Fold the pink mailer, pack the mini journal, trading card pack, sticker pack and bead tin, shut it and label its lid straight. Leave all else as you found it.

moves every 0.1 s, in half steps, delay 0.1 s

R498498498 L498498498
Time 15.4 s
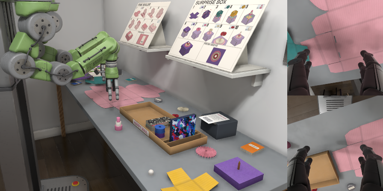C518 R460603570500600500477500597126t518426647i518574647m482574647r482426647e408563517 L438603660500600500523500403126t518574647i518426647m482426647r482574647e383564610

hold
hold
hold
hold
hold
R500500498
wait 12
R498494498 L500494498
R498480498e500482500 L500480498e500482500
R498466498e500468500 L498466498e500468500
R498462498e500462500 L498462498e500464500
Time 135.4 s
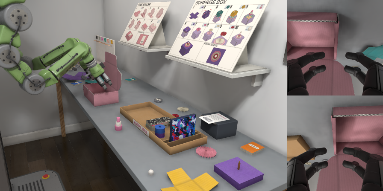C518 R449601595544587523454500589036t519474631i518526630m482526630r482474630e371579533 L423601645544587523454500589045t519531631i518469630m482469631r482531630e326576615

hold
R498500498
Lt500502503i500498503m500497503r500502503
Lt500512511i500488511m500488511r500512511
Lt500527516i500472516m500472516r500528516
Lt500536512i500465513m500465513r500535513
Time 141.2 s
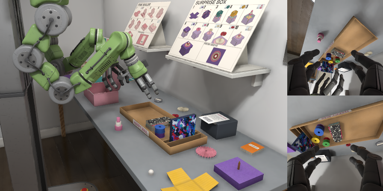C518 R512581511548587513473500596081t519452646i518548647m482548647r482452647e423573487 L476581536544587475550499587081t518549646i518451647m482452647r482549646e394571582

B548443461
B546445462
B545447464
B543450466
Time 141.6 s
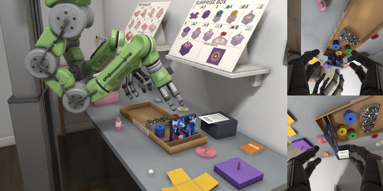C518 R535581479549587508484500599081t519452646i518548647m482548647r482452647e443573465 L502581508540587471559499580081t518549646i518451647m482452647r482549646e425571563

B541452467
B537456469
B534460473
B531465476
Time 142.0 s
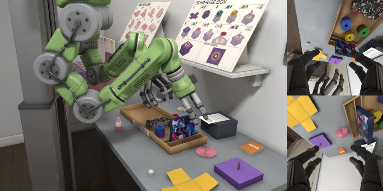C518 R550581450550587503494500600081t519452646i518548647m482548647r482452647e458573445 L521581481537587467567499574081t518549646i518451647m482452647r482549646e450571544

B527470479
B522475482
B517481487
B512486490
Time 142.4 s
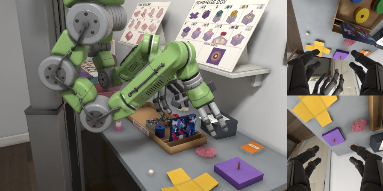C518 R560581430550587500500500600081t519452646i518548647m482548647r482452647e467573431 L532581463535587465571499570081t518549646i518451647m482452647r482549646e465571531

B507492494
hold
hold
hold
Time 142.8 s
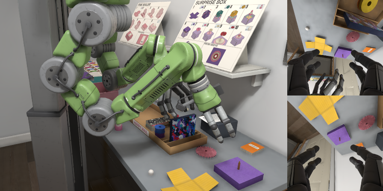C518 R562581423550587499502500600081t519452646i518548647m482548647r482452647e469573427 L535581457535587464573499568081t518549646i518451647m482452647r482549646e469571526

hold
hold
hold
hold
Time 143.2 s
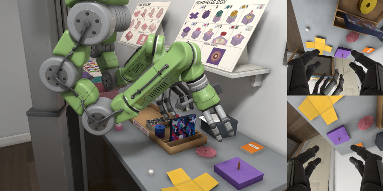C518 R562581424550587499502500600081t519452646i518548647m482548647r482452647e469573427 L535581458535587464573499569081t518549646i518451647m482452647r482549646e470571526

hold
hold
R495498462 L541514507504478501500
R495498430 L584530512507456505500
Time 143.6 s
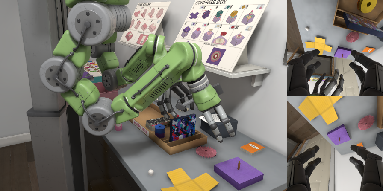C518 R562581424550587499502500600081t519452646i518548647m482548647r482452647e469573427 L535581458535587464573499569081t518549646i518451647m482452647r482549646e470571526

R499500442 L606538513509444505500
R501500476 L608538513508442501500
L606538513506442497500
L605538515505444493500
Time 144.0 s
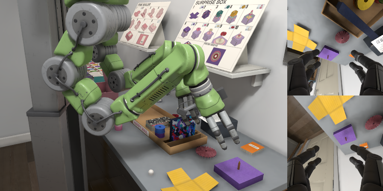C518 R562581414550587499502500600081t519452646i518548647m482548647r482452647e470573426 L555589461541589482545497589081t518549646i518451647m482452647r482549646e479571517

L603538518505444491500
R496500502 L603538516503444488500
L605540515502444484500
L605542515502444482500
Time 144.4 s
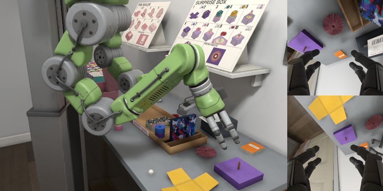C518 R561581414550587499502500600081t519452646i518548647m482548647r482452647e470573426 L577597465548588503506493600081t518549646i518451647m482452647r482549646e491570508

L602544514501446478500
L600546514499448474500
L600548514499450472500
L594544515499454472500
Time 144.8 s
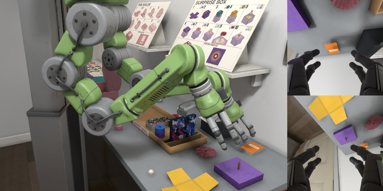C518 R562581414550587499502500600081t519452646i518548647m482548647r482452647e470573426 L599607468554581525466494594081t518549646i518451647m482452647r482549646e504567499

L560526509500470480500
L521508504
L500500502
L496498502
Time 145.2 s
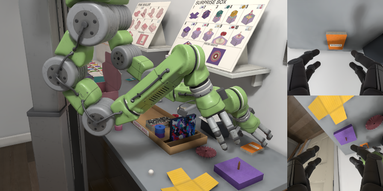C518 R562581414550587499502500600081t519452646i518548647m482548647r482452647e470573426 L612613470557573537446499584081t518549646i518451647m482452647r482549646e514562493

hold
hold
hold
R500498502
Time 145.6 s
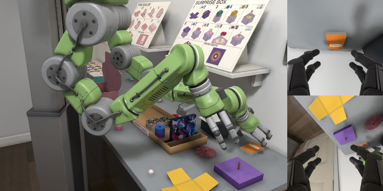C518 R561581414550587499502500600081t519452646i518548647m482548647r482452647e470573426 L612613471557573537446500584081t518549646i518451647m482452647r482549646e514562493

hold
hold
hold
R522490485500508500500 L512524515t500494500i500506500m500506500r500494500
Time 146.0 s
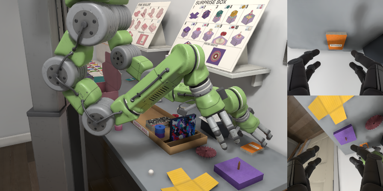C518 R562581414550587499502500600081t519452646i518548647m482548647r482452647e470573426 L612613470557573537446500584081t518549646i518451647m482452647r482549646e514562493

R545484470500514498500 L523548523500500498500t500488500i500511500m500511500r500488500
R538488477 L521552520t500488500i500512500m500512500r500488500
R515496492 L509538507t500490500i500512500m500512500r500488500
L498522502t500499500i500502500m500502500r500498500
